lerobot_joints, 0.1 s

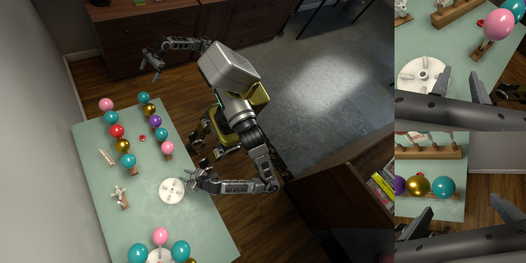R joints -37 57 47 126 78 -76 -11, 350 -406 259, 51 20 -84, 38 -93 1, 110. L joints -31 41 9 128 72 -55 -42, 325 215 144, 45 -61 -65, -79 -62 3, 36. Torso joints 481. Base. Camera 508 417 1207, -29 -36 -89, -92 35 16
{"right_j1.pos": -36.9, "right_j2.pos": 57.2, "right_j3.pos": 47.2, "right_j4.pos": 126.2, "right_j5.pos": 77.6, "right_j6.pos": -76.3, "right_j7.pos": -11.2, "right_grip.pos": 100, "left_j1.pos": -30.9, "left_j2.pos": 40.8, "left_j3.pos": 9.3, "left_j4.pos": 128.4, "left_j5.pos": 71.9, "left_j6.pos": -55.4, "left_j7.pos": -42.0, "left_grip.pos": 33, "t1.pos": 480.7, "forward.pos": 0.0, "left.pos": 0.0, "turn_left.pos": 0.0}

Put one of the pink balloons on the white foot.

{"right_j1.pos": -36.9, "right_j2.pos": 57.1, "right_j3.pos": 47.2, "right_j4.pos": 126.1, "right_j5.pos": 77.6, "right_j6.pos": -76.3, "right_j7.pos": -11.3, "right_grip.pos": 100, "left_j1.pos": -27.7, "left_j2.pos": 34.6, "left_j3.pos": -0.6, "left_j4.pos": 129.0, "left_j5.pos": 62.2, "left_j6.pos": -52.0, "left_j7.pos": -40.0, "left_grip.pos": 33, "t1.pos": 480.5, "forward.pos": -0.1, "left.pos": 0.0, "turn_left.pos": 0.0}
